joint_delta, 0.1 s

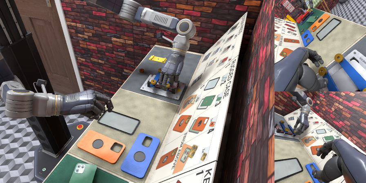R joints 55 -6 -33 116 57 -77 -61, 437 -139 142, 39 35 -85, 63 56 53, 37, tips 15 20 125, 24 73 125, 6 73 125, -10 40 66, -21 39 59. L joints 31 62 -67 47 92 -84 -88, 559 170 68, 0 0 -100, 12 99 0, 40, tips 15 -19 124, 24 -74 125, 6 -74 125, -10 -41 62, -22 -40 56. Torso joints 609. Base. Camera 755 -508 635, -34 67 -66, 90 42 -3

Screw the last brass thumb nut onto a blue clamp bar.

R500500500501500499501499t500500500r500501500l500500500 L513516488525513496519501t500500500i500500500m500500500r500500502l500500501 B500500500
